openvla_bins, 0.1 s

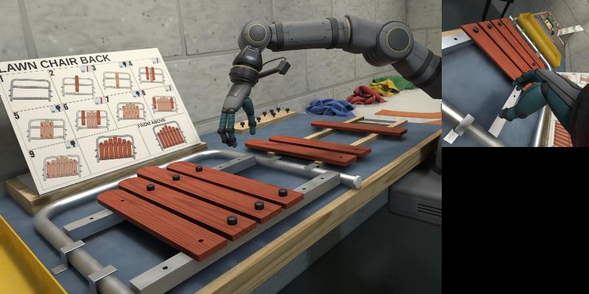R 47 -24 778, 21 91 36, -70 40 -59, 55, tips 12 6 105, 20 73 105, 5 73 105. Base. Camera 289, -10 -96 -27

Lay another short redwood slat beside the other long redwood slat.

141 124 132 126 128 130 172 128 128 128 128 128 128 128 128 128 128 128 128
